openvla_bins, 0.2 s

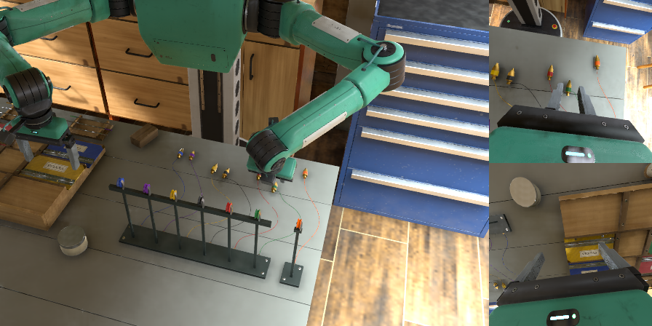R -460 -8 1176, -2 72 69, -98 -17 14, 110. L 80 34 1268, 15 29 94, 95 23 -22, 30. Camera 957, 2 -72 -69

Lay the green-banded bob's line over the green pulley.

128 128 128 128 128 128 255 128 131 140 128 125 126 69
